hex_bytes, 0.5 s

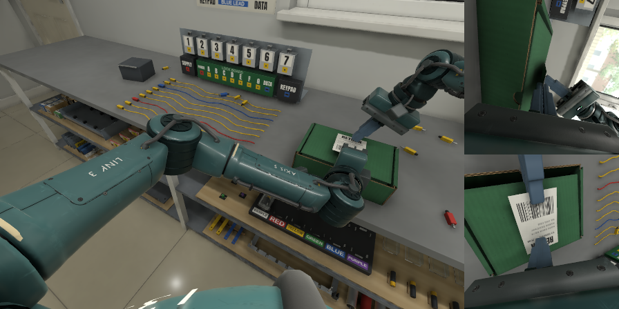R 338 352 454, -32 93 20, -81 -37 46, 0. L 287 356 387, 50 21 84, 11 -98 18, 0. Base. Head 15 43. Camera 449, 0 68 73, 100 0 0

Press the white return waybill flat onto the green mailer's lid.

8027CC8B3800800800FFF7FF8038008017FC7EFE407FE7FD7FF800800
